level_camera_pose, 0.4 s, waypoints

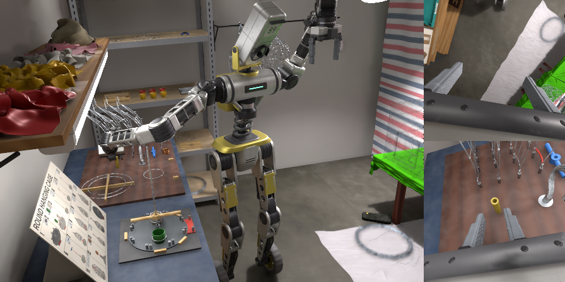R -506 701 1552, -16 69 71, 98 0 21, 34. L 418 260 1395, 0 100 0, 89 0 46, 110. Base. Camera 791, -2 38 92, 100 6 0
R373675638484569571598500521034 L604565599500600500589500546110 B500500500

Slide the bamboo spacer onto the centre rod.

R372684648484568571598500521034 L605565599
